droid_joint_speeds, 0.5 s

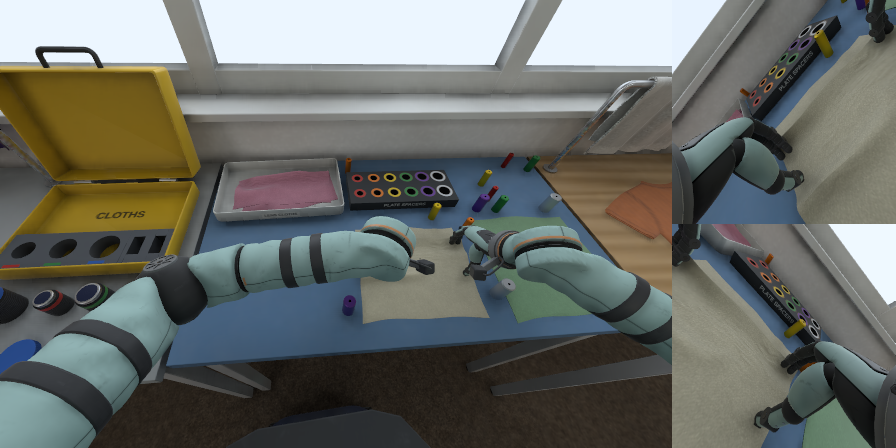R joints 8 69 -5 131 61 -82 75, 449 -342 17, 3 0 -100, 100 -8 3, 64, tips 13 1 104, 18 78 106, 3 78 105. L joints 78 7 -66 91 66 -119 123, 469 -136 19, -3 0 -100, -99 10 3, 26, tips 13 -20 104, 18 -59 105, 3 -59 105. Torso joints 150. Base. Head -8 38. Camera 208 -14 492, 60 -11 -79, -14 -99 3

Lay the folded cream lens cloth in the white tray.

[-0.02, 0.00, 0.01, 0.01, 0.00, 0.00, 0.01, 0.53, 0.000, 0.020, 0.000, 0.000, -0.021, 0.000, 0.000, -0.022, 0.000, -0.02, -0.02, -0.02, 0.08, -0.01, -0.14, 0.15, 0.56, 0.000, 0.004, 0.000, 0.000, -0.004, 0.000, 0.000, -0.003, 0.000, 0.000, 0.000, 0.000, 0.000, 0.00, 0.00]
